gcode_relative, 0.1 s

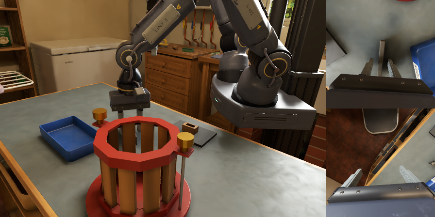R 444 -37 1022, 0 0 -100, 0 100 0, 110. L 498 334 842, 0 0 -100, 94 33 0, 42. Base. Camera 402 954 1180, 0 -92 -40, -100 -1 3

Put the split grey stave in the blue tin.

G4 P0
